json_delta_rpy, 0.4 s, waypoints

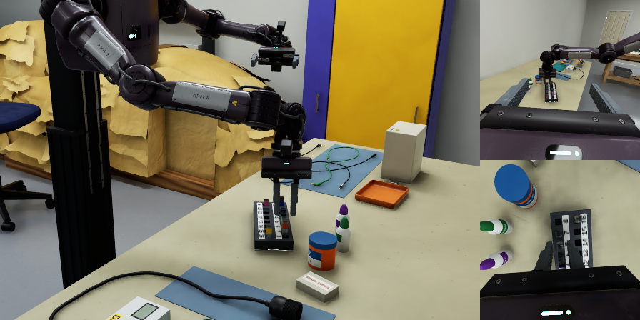R 663 -244 70, 11 -27 -96, -93 -37 0, 25. L 482 172 332, 24 -97 -8, -97 -24 -1, 110. Camera 965 -1260 555, -36 87 -33, 92 38 2

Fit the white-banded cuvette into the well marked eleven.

{"right": {"position": {"x": -0.1, "y": -0.2, "z": -20.0}, "rotation": {"roll": 0.0, "pitch": -0.1, "yaw": 0.0}}, "left": {"position": {"x": -0.1, "y": -0.9, "z": -0.3}, "rotation": {"roll": 0.1, "pitch": 0.0, "yaw": 0.0}}}
